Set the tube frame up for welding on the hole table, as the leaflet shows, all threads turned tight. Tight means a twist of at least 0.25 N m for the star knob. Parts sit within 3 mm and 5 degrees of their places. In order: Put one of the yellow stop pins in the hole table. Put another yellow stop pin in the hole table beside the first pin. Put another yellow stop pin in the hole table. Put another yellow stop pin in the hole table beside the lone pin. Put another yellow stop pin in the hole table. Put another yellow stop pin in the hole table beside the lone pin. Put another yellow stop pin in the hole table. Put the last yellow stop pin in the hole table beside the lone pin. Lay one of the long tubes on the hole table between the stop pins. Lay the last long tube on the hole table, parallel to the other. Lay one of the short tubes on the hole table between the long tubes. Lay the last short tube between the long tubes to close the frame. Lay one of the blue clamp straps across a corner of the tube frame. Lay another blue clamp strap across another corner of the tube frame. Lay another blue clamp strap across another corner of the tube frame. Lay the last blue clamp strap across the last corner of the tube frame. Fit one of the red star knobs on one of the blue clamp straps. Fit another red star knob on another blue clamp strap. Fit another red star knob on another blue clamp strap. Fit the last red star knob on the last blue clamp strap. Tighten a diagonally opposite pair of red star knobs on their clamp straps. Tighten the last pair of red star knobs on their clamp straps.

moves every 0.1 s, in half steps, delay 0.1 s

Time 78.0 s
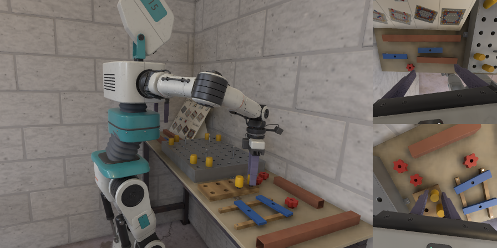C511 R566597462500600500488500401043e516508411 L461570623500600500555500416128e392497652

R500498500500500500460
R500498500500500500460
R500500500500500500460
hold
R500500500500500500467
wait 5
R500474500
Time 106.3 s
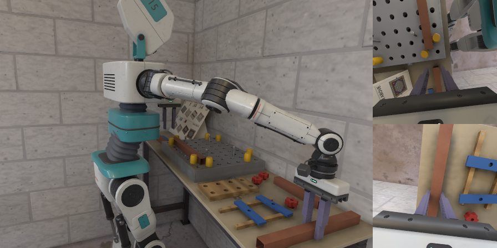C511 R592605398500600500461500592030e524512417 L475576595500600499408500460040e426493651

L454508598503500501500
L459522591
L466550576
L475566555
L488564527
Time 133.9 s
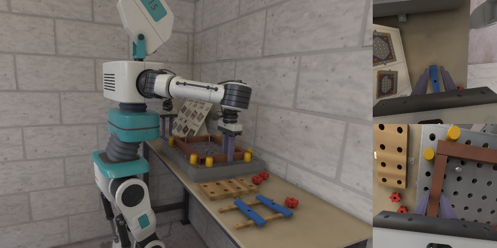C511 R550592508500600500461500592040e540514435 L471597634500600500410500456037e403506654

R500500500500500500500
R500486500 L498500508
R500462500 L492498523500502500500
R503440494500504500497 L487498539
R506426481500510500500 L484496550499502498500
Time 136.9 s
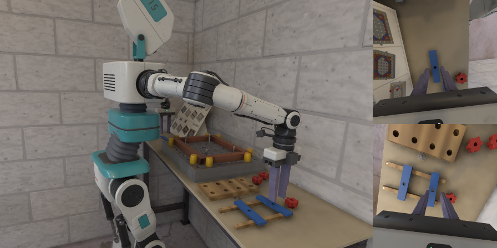C511 R579596430500600501585500553037e510508407 L466597647500600500409500458037e394507653

L500540500
L498540501
L498528501
L500512500
hold
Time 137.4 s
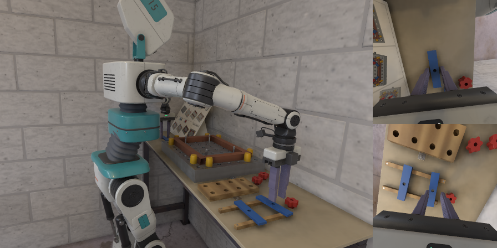C511 R578596430500600501585500553037e510508407 L466605648500600500409500458037e397509653

hold
L500500500501500502463
hold
L500500500500500500500
hold
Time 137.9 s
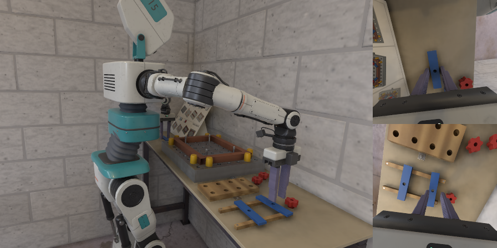C511 R578596430500600501585500553037e510508407 L466606647499600500409500458031e397509654

hold
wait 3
L500472500
Re502500499 L500442500e485478497
L502414499
L504400495500498500500
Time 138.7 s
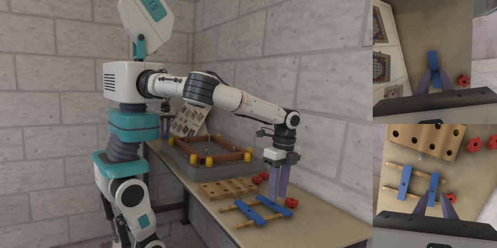C511 R578596430500600501585500553037e510508407 L466600647500600500409500458028e395507653

L519402480500494500500
L538414465500488500500
L560444447499482503500e567468506
L574474432499478503500e591472505
L580490426500476500500e598480499
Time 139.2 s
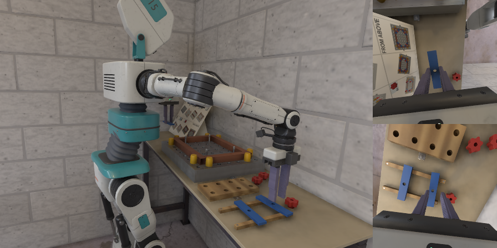C511 R578596430500600500585500553037e510508407 L474577640500600500413500450028e401500654

L580496425501476497500e598488492
L578500425499476498500e599490485
L579500427499476498500e595488478
L580498426499476498500e599492469
L580498425499476498500e595494462
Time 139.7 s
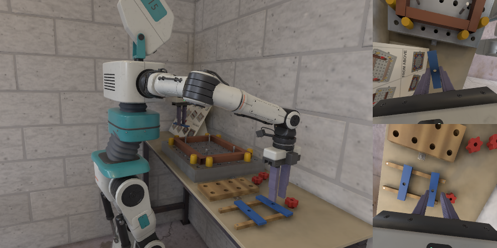C511 R578596430500600500585500553037e510508407 L496576619499600500428500431028e429496650

L578498425499476498500
L579498427501476497500
L579498427499476498500
L579500427499476498500e583500434
L578498430501476497500
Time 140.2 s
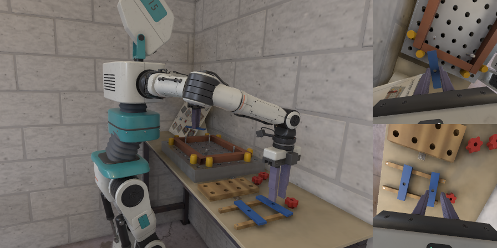C511 R578596430500600500585500553037e510508407 L518575598499600500446500416028e455496637

L573498433501478497500
L554508450499482498500
L536514469499488498500
L518510488
hold
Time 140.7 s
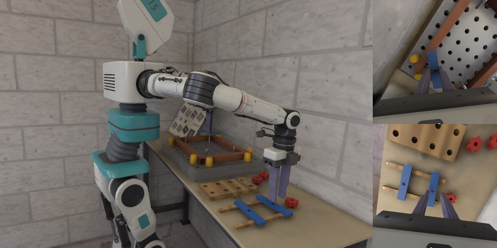C511 R579596430500600501585500553037e510508407 L535577583500600500462500408028e471498620

hold
hold
hold
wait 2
L500500500
L501502502
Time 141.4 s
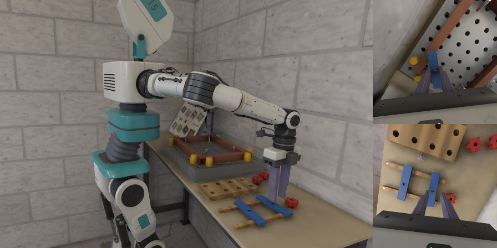C511 R578596430500600501585500553037e510508407 L536578582500600500463500407028e472499620

L502504504500502500500
L501508502
L500510500
L500508500
L500508500
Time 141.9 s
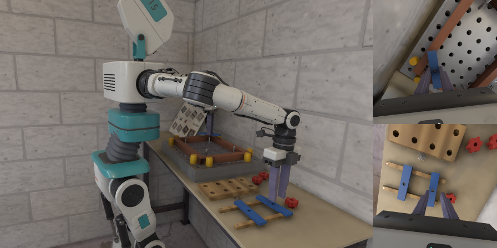C511 R579596430500600501585500553037e510508407 L536580583500600500462500408028e472500620

L500508500
L500508500
L500510500
L500510500
L500508500
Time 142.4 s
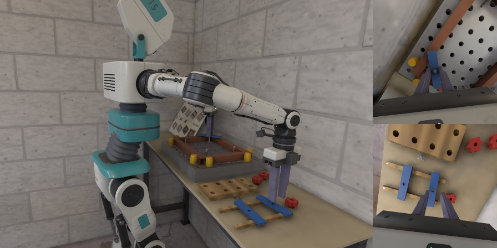C511 R578596430500600501585500553037e510508407 L536583583500600500462500408028e472502620

L500508500
L499510498e503496496
L499506498e503494496
Le502502499
hold
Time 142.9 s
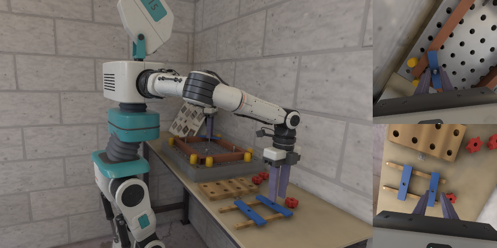C511 R578596430500600501585500553037e510508407 L536585583500600500462500407028e472502620

hold
hold
L500498500
hold
hold
hold
L500500500500500500510
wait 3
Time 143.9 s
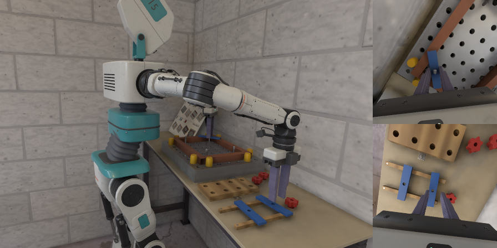C511 R578596430500600501585500553037e510508407 L536585583500600500462500408031e472502620

R497504499 L500492500
R488516500500502500500 L500470500
R484528500 L490452510500492500500
R489530501497502499500 L464452534501474502500
R496524502499502498463 L442464557501458502500e446468559
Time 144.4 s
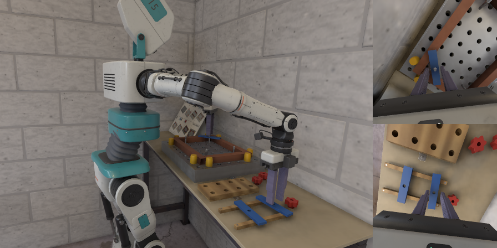C511 R577599430500600501585500552037e510507407 L536580583501600500463500407038e471499621

R498512501500500500500 L429484571500448500500e431474570
L422498575498444501500e422484570
L422502575499444503500e422488561
L422500575499444503500e418488554
L420500575499444503500
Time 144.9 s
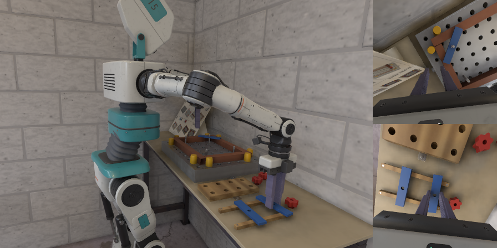C511 R576603430500600500586500552028e510507407 L517574602501600500512500401038e452493639

L422500575499444503500
L422502575501444502500
L423500576501444502500e411502528
L423500576499444503500e405500522
L422500575499444503500
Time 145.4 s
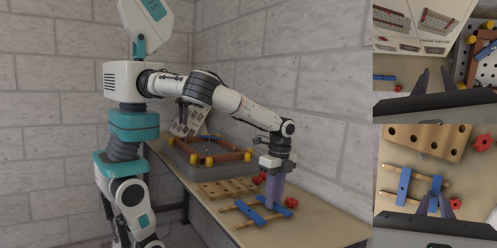C511 R576603430500600500586500552028e510507407 L495574623501600500562499421038e426492651

L422500575501444502500
L423500576501444502500
L424502574501444502500
L424500574501444502500
L423500576501444502500
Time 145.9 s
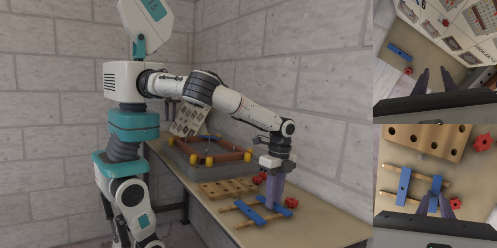C511 R576603430500600500586500552028e510508407 L473574644501600499594499466038e398497653

L423500576501444502500
L423502576501444502500
L428512572501446502500
L433534564501452502500
L445558553501462502500
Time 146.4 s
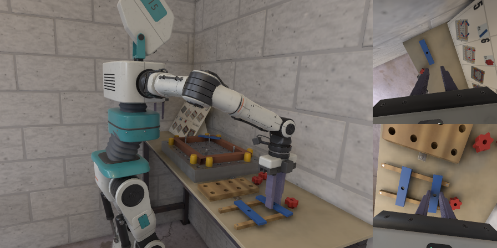C511 R576603430500600500586500552028e510508407 L452575665501600499598500519038e378504648

L468582533501476502500
L487588514501490502500
L496572505
L498548501502500499500
L502522499
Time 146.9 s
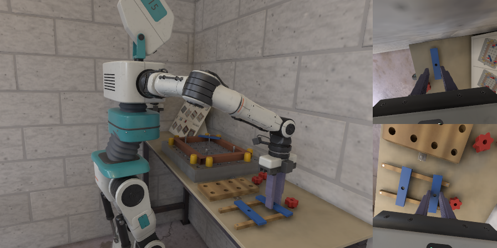C511 R576603430500600500586500552028e510508407 L443595673499600499592501539038e376508648

L502504499
hold
hold
R500472500 L500500500
R501442502
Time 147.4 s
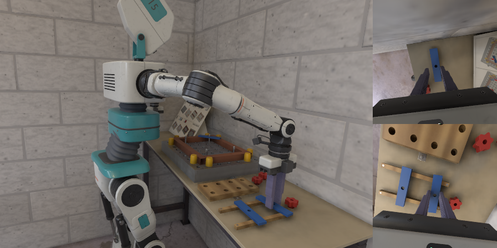C511 R576602430500600500586500552028e510508407 L443598673500600500592500539038e377508648

R500418504500498500500
R499404510500492500500
R494410535500476500500
R490428565500458500500
R486456587501442502500
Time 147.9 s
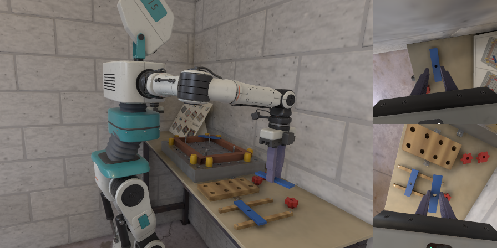C511 R575582434501600500581500559028e506506405 L443598673500600500592500539038e377508648

R484482600501434502500
R484496604500430500500
R483500607500430500500
R483498607501430502500
R482498605501430502500
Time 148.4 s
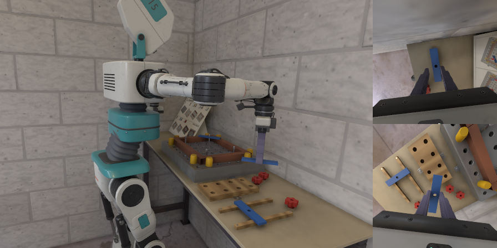C511 R571576464500600499524501597028e516507410 L443598673500600500592500539038e377508648

R482500605503430501500
R482500605502432499500e556502552 Le500502500
R484498604500432500500e559500557
R485496606502430499500e556500565
R482498605503430501500e555500570
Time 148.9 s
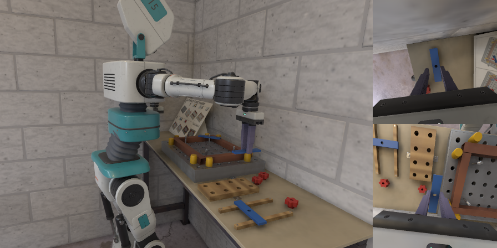C511 R566576494500600499457501590028e532509424 L443598673500600500592500539038e376508648

R482500604501432502500
R485498602500432500500
R485500597502436499500
R488508573502452499500
R493514545502470499500
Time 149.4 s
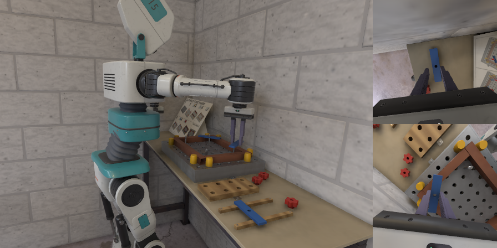C511 R561576521500600499411500546028e546509446 L443598673500600500592500539038e376508648

R497510520503486501500e506504511 Le503490501
R498502505e501496502
Re500498500
hold
hold
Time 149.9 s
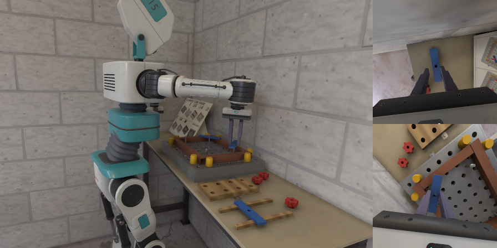C511 R561578526500600500407499538028e547510451 L443598673500600500592500539038e377508648

hold
hold
R501500497
R499502494
R499504494
R499506498
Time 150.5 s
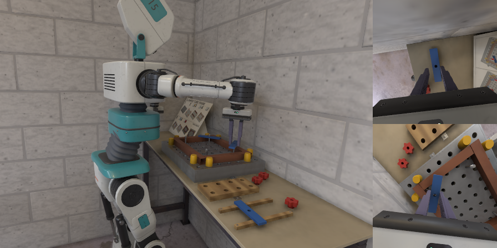C511 R561579525500600500407500538028e547510451 L443598673500600500592500539038e376508648

R500508500
R500508500
R500508500
R500510500
R500508500
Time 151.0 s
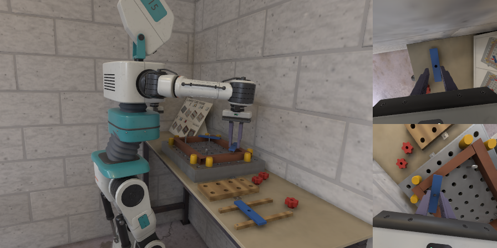C511 R561581524499600500407499538028e547511450 L443598673500600500592500539038e376508648

R500508500
R500508500
R500508500
R500508500
R500508500
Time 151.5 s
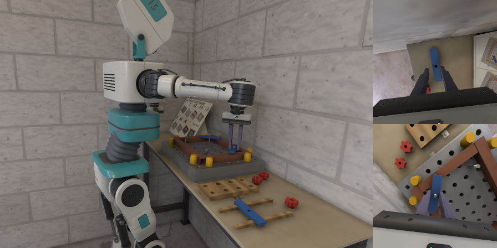C511 R561584524499600500407499538028e547512451 L443598673500600500592500539038e376508648

R500506500
hold
hold
R500504500500500500510
hold
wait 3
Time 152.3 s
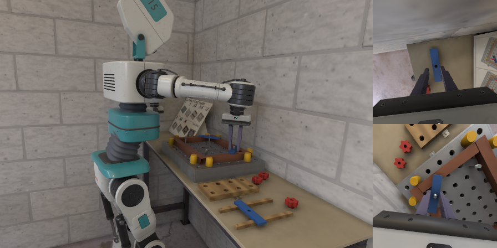C511 R561585524500600500407500538028e547513451 L443598673500600500592500539038e376508648

hold
R502486499 L502508504e505494502
R502460499 L503524510e513494507
R498446480500496500500 L503536510
R494452444500488500500 L501536506
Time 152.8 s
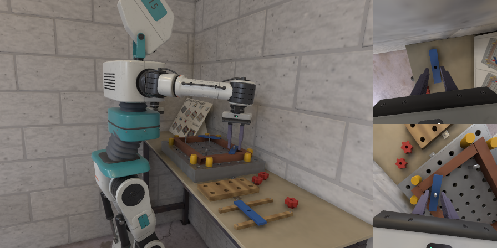C511 R561581524500600500407500538038e547511450 L444600674500600500592500539038e378507648

R496466413500480500500 L500524500502500499462
R494486398500478500500
R494498394498478501500 L500502500
R494500394498478501500
R494500394498476501500
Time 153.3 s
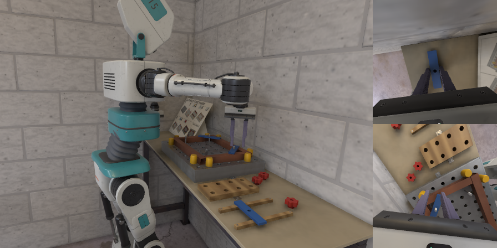C511 R560574501500600500402500521038e536508430 L444606675500600500592500539027e380508649

R494502394498476501500
R494502394498478501500
R494500394500478500500e422498440
R494500394500476500500e420500450
R494500394498476501500e421502456
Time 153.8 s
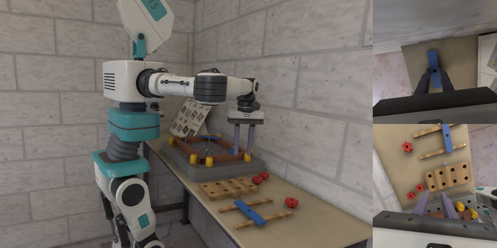C511 R558574471500600501400500499038e514507409 L444606675500600500592500539028e380508649

R494500394498478501500
R496500393498478501500
R496500393497476499500
R494500394497476499500
R494514398498478501500e448502488
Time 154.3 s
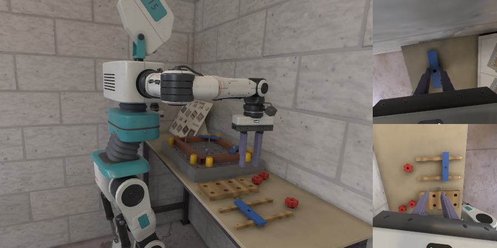C511 R557574441500600501403500477038e493506400 L444606675500600500592500539028e380508649

R496536406500480500500e459506493
R497560428499484498500e475504496
R498582458497492499500e495502498
R499584482497496499500e509504500
R500568496
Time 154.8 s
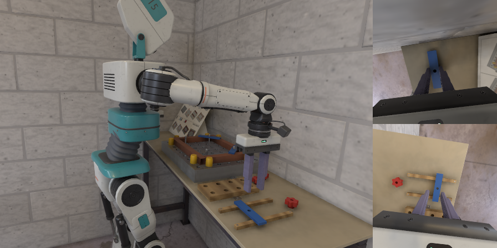C511 R555587419500600501408500462038e484507399 L444606675500600500592500539028e380508649

R500542500
R500516500
R500502500
hold
hold
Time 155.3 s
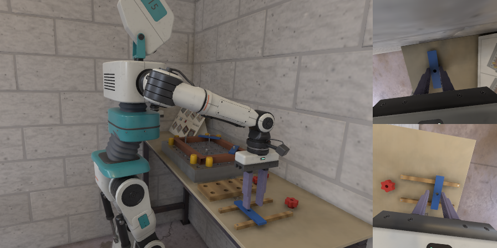C511 R555597419500600500408500461038e486507399 L444606675500600500592500539028e380508649

L502472499
L502442499
R500500500 L502414499
L503398494
L513400474498504501500
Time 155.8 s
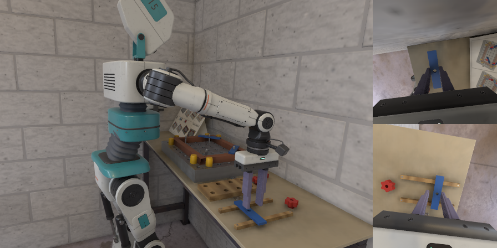C511 R555597419500600500408500461038e486507399 L444591675500600501592500539028e376507648

L526414452498510501500
L538444429500516500500
L548474412500520500500
L551492406498520501500e540484515
L552498403498520501500e545478516
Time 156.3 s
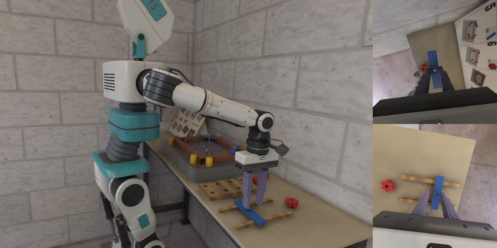C511 R555597419500600500408500461038e486507399 L454575657500600501596500526028e378505648

L554498402499520498500e554478516
L554498402497520499500
L552500403497520499500
L552500403497522499500
L551498401498522501500
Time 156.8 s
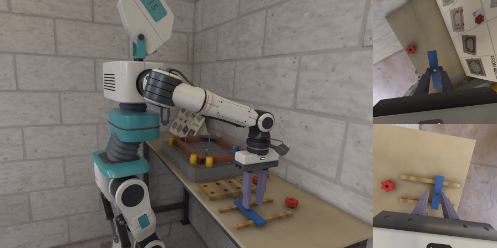C511 R555597419500600500408500461038e486507399 L468576630500600500600500507028e395500653

L554498402500520500500e600474500
L552500403499520498500e603474489
L552498403499520498500
L553498405497520499500
L553498405497520499500
